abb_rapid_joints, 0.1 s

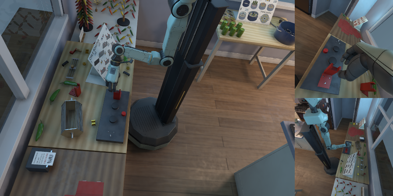R joints 13 -7 116 35 -93 -60, 445 43 177, -2 2 -100, 59 81 1, 34, tips 20 30 148, 31 83 150, 8 83 150, -13 48 80. Torso joints 823. Base. Camera 725 895 1352, -32 -49 -81, -92 37 15
MoveAbsJ [13.2,-7.2,116.2,34.7,-93.1,-59.5], vmax, fine, tool0;
g_MoveTo 33.9;
Set_thumb [19.8,29.7,148.5];
Set_index [30.8,82.6,150.0];
Set_middle [7.8,82.8,149.7];
Set_ring [-13.4,48.4,79.6];
Set_torso [823.5];
Set_base [0.0,0.0,0.0];

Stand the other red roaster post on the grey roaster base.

MoveAbsJ [12.6,-5.5,115.1,28.2,-85.0,-45.8], vmax, fine, tool0;
g_MoveTo 33.8;
Set_thumb [19.9,29.8,148.5];
Set_index [30.7,82.2,150.0];
Set_middle [7.8,82.9,149.7];
Set_ring [-13.4,48.3,79.7];
